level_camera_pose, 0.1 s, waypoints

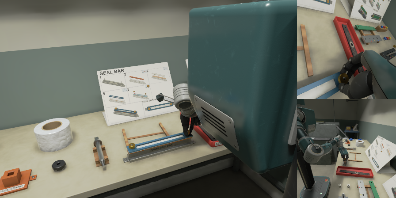R 143 461 760, -2 100 -1, 50 2 87, 16, tips 14 30 124, 25 62 126, 6 60 124, -10 43 56, -22 42 51. Camera 526, -2 37 93, 100 5 0
R536615440498600499550502587016t500500500i500500500m500500500r500500500l500500500

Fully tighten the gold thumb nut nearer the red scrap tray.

R536615440498600499577502564001t508531487i496483494m499490495r500499500l501500500
